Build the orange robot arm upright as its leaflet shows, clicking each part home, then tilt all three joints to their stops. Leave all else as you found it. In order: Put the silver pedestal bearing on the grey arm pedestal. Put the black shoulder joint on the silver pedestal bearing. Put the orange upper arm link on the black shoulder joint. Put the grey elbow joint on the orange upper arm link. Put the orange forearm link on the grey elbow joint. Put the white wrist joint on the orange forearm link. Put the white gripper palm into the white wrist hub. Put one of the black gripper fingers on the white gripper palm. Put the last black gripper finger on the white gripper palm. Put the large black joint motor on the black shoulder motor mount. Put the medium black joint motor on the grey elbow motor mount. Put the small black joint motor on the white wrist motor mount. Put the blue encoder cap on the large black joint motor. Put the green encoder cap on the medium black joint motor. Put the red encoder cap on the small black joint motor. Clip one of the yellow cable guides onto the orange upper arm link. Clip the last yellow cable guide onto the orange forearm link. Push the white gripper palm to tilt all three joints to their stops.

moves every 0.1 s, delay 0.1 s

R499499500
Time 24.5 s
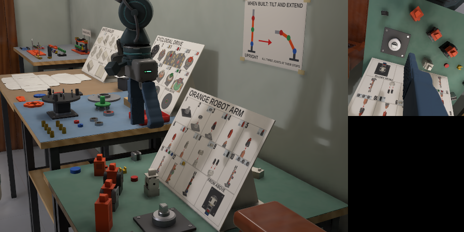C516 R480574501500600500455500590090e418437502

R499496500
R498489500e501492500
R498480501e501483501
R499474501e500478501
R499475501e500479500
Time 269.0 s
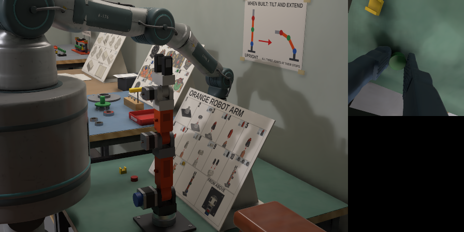C516 R538634630494600495426493433026e484519575

R499441498
R499440498
R500440498500501501500
R500441495500502502500
R500444485500507505500
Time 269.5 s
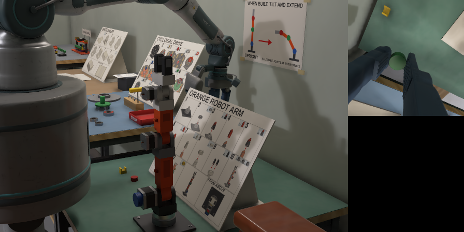C516 R538605630495600496426493434026e483491575

R500449472501513509500
R500462458503520515500
R499475448504526519500
R498483446504529521500
R497484449505530522500
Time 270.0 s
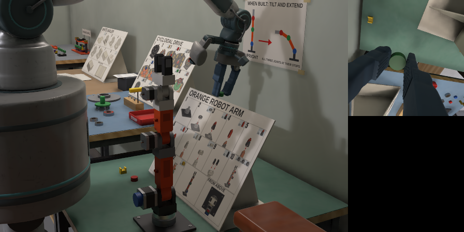C516 R538583613476597504412480456026e488471561

R496483453506530522500
R496481456507530521500
R498479460508530520500
R500478462509530520500
R502477463509530520500
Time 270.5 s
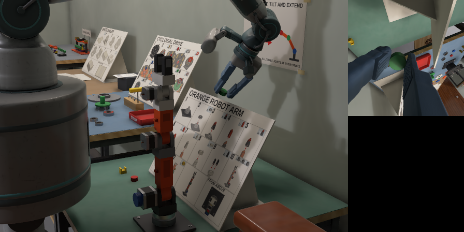C516 R536573590453581535414449501026e497462538

R504475464510530520500
R507475465511530519500
R510476465511529518500
R512477464512529518500
R514478462513530517500
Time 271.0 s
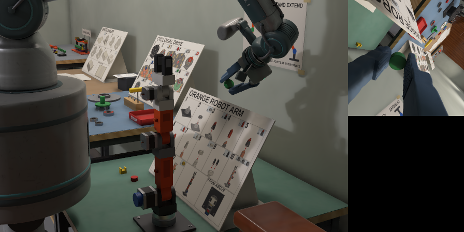C516 R539561570459554574447420529026e501457515

R516479459513530516500
R518481456513530516500
R519484452514530515500
R520487448514530514500
R519490444515530513500
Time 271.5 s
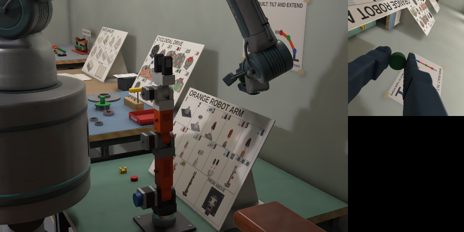C516 R548551548496525597490403524026e500455492

R518492441515530513500
R515496438514529511500
R512499436514528510500
R509502435513528509500
R506505435512527509500
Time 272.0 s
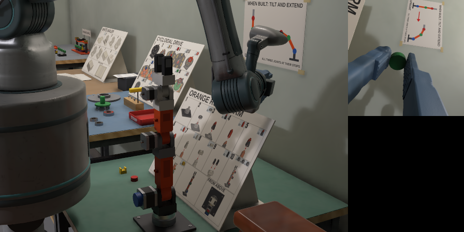C516 R557548515545503589518402494026e496458470

R501507436512526508500
R497510436512525507500
R493516438511524506500
R491523443509522505500
R491536456507518503500
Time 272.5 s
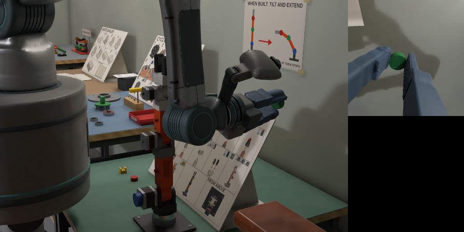C516 R558553480581495559521410463026e490464453

R493546470504512502500
R496547485502507502500
R498540496
R498529501
R498520501
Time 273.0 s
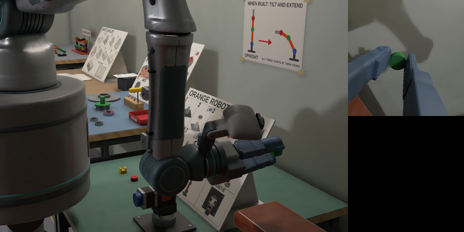C516 R555575466591494541516414452026e492484443

R498510501
hold
hold
hold
hold
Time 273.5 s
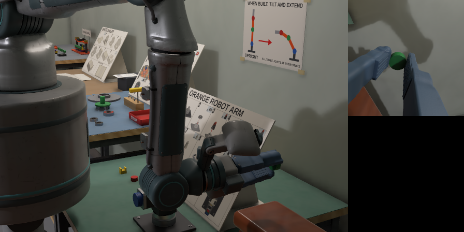C516 R555581466591495541517414452026e493490442

hold
R499499501
R499499503
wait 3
B499500500
B491500500
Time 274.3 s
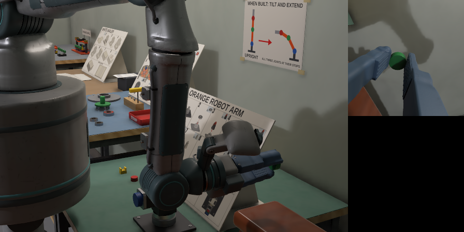C516 R555581467591495541517414452026e493490443

B479500500
B465501501
B453501501
B445501501
B439501501
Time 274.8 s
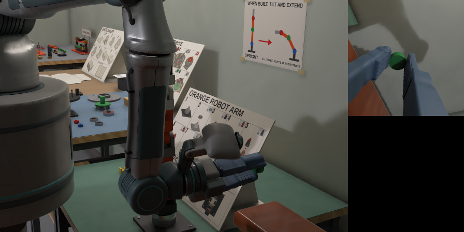C516 R543581461591495541517414452026e481490437

B436501501
B437501501
B441501501
B448501501
B457501501
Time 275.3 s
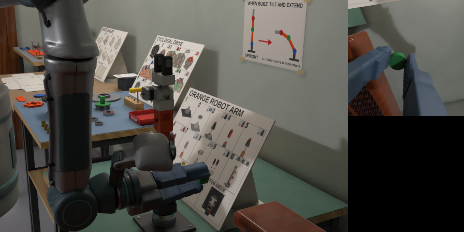C516 R514581447591495542517414452026e452490423

B469501500
B483500500
B495503500
B500514500
B501528499
